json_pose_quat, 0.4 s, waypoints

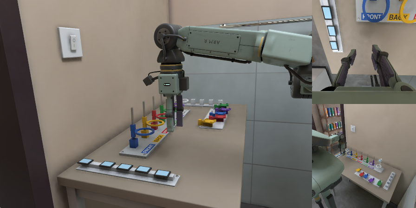R 606 325 113, 0 1 -100, 7 -100 -1, 43. Base. Camera 364 935 324, 42 -88 -22, -90 -42 -5
{"arm": {"position": [0.606, 0.325, 0.113], "rotation": [0.003, -0.999, -0.036, -0.002], "gripper": 0.043}, "base": [0.000, 0.000, 0.000]}

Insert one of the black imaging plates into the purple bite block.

{"arm": {"position": [0.540, 0.349, 0.077], "rotation": [0.000, -0.999, -0.044, -0.001]}}
